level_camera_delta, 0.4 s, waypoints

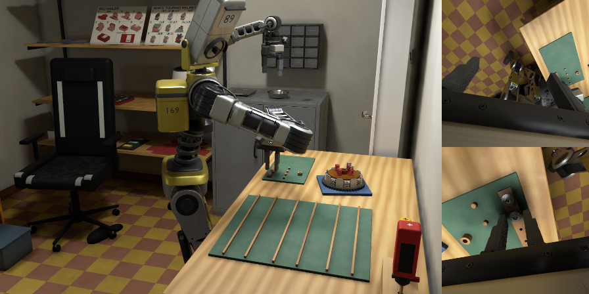R 188 604 1646, -1 100 0, -89 -1 45, 26. L 222 289 2011, 0 100 0, 46 0 -89, 110. Base. Camera 640, 0 30 95, 100 1 0

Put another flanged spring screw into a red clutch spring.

R500505500500500500500 L500500500 B500500500
